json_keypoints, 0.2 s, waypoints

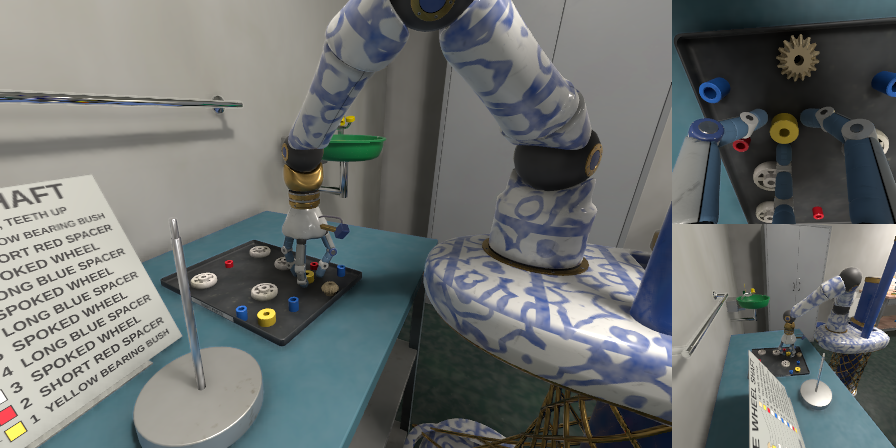R 458 107 19, -1 0 -100, 64 77 -1, 40, tips 0 -28 146, 24 14 146, -24 14 146. Base. Camera 147 603 338, 41 -85 -34, -90 -44 1
{"arm": {"points": [458.8, 106.3, 138.8, 438.3, 83.6, 19.0, 476.7, 129.5, 18.7], "thumb": [0.0, -27.9, 146.5], "index": [24.4, 14.2, 146.2], "middle": [-23.9, 13.7, 146.3]}, "base": [0.0, 0.0, 0.000]}

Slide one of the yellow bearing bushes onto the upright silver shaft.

{"arm": {"points": [458.3, 106.8, 139.3, 437.6, 84.1, 19.5, 476.0, 130.0, 19.2], "thumb": [0.0, -26.4, 146.5], "index": [23.6, 13.8, 146.3], "middle": [-23.4, 13.3, 146.6]}}
